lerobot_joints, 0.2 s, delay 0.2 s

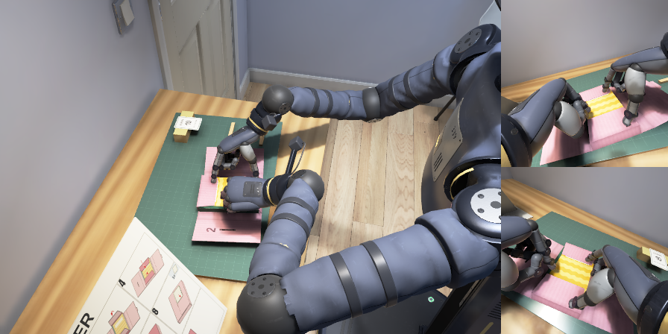R joints 36 19 -39 100 40 -71 37, 549 -2 44, -13 41 -90, 96 28 -1, 62, tips 15 -7 123, 15 98 126, 6 43 74, -10 40 66, -22 39 60. L joints 77 37 -106 123 10 -79 127, 520 63 62, 35 -32 -88, -92 -30 -26, 0, tips 21 -44 80, 18 -46 124, 6 -44 75, -10 -40 66, -23 -38 60. Torso joints 688. Base. Camera 268 675 872, 22 -64 -73, -95 -32 -1
{"right_j1.pos": 35.5, "right_j2.pos": 18.8, "right_j3.pos": -39.2, "right_j4.pos": 100.0, "right_j5.pos": 39.6, "right_j6.pos": -71.2, "right_j7.pos": 37.3, "right_grip.pos": 65, "right_thumb_x.pos": 15.1, "right_thumb_y.pos": -6.8, "right_thumb_z.pos": 123.4, "right_index_x.pos": 14.9, "right_index_y.pos": 97.6, "right_index_z.pos": 125.9, "right_middle_x.pos": 6.3, "right_middle_y.pos": 43.4, "right_middle_z.pos": 74.1, "right_ring_x.pos": -9.8, "right_ring_y.pos": 40.0, "right_ring_z.pos": 66.0, "right_little_x.pos": -21.6, "right_little_y.pos": 39.1, "right_little_z.pos": 59.5, "left_j1.pos": 77.2, "left_j2.pos": 36.6, "left_j3.pos": -106.0, "left_j4.pos": 123.0, "left_j5.pos": 9.9, "left_j6.pos": -78.8, "left_j7.pos": 127.1, "left_grip.pos": 0, "left_thumb_x.pos": 21.1, "left_thumb_y.pos": -43.8, "left_thumb_z.pos": 80.3, "left_index_x.pos": 17.6, "left_index_y.pos": -45.7, "left_index_z.pos": 123.8, "left_middle_x.pos": 5.9, "left_middle_y.pos": -43.8, "left_middle_z.pos": 74.5, "left_ring_x.pos": -9.9, "left_ring_y.pos": -40.5, "left_ring_z.pos": 66.3, "left_little_x.pos": -22.5, "left_little_y.pos": -38.5, "left_little_z.pos": 59.7, "t1.pos": 687.9, "forward.pos": 0.0, "left.pos": 0.0, "turn_left.pos": 0.0}

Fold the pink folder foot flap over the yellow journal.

{"right_j1.pos": 35.8, "right_j2.pos": 18.6, "right_j3.pos": -39.4, "right_j4.pos": 98.9, "right_j5.pos": 40.0, "right_j6.pos": -71.6, "right_j7.pos": 37.0, "right_grip.pos": 62, "right_thumb_x.pos": 11.3, "right_thumb_y.pos": -3.7, "right_thumb_z.pos": 123.7, "right_index_x.pos": 15.8, "right_index_y.pos": 96.8, "right_index_z.pos": 125.4, "right_middle_x.pos": 6.5, "right_middle_y.pos": 43.4, "right_middle_z.pos": 74.9, "right_ring_x.pos": -9.9, "right_ring_y.pos": 39.6, "right_ring_z.pos": 66.1, "right_little_x.pos": -21.4, "right_little_y.pos": 39.2, "right_little_z.pos": 59.5, "left_j1.pos": 73.6, "left_j2.pos": 33.8, "left_j3.pos": -107.4, "left_j4.pos": 121.5, "left_j5.pos": 4.6, "left_j6.pos": -81.4, "left_j7.pos": 130.2, "left_grip.pos": 0, "left_thumb_x.pos": 21.0, "left_thumb_y.pos": -44.0, "left_thumb_z.pos": 80.0, "left_index_x.pos": 17.0, "left_index_y.pos": -47.2, "left_index_z.pos": 124.9, "left_middle_x.pos": 5.9, "left_middle_y.pos": -43.8, "left_middle_z.pos": 74.4, "left_ring_x.pos": -9.9, "left_ring_y.pos": -40.5, "left_ring_z.pos": 66.2, "left_little_x.pos": -22.5, "left_little_y.pos": -38.5, "left_little_z.pos": 59.6, "t1.pos": 687.9, "forward.pos": 0.0, "left.pos": 0.0, "turn_left.pos": 0.0}
